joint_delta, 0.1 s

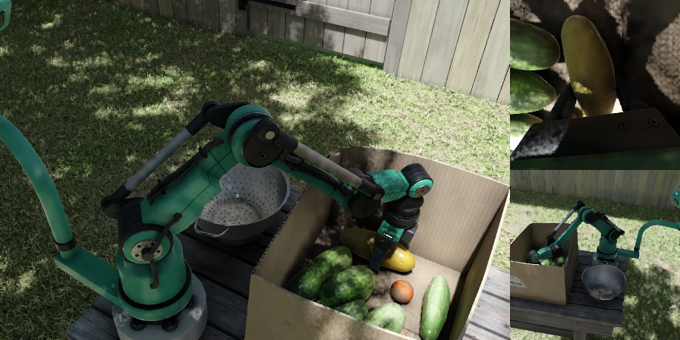R joints 42 50 130 6 95 46, 300 -247 27, 0 13 -99, 100 4 0, 50. Camera -300 -374 689, 64 42 -64, 55 -84 0

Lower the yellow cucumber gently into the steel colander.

R505450438500501495495
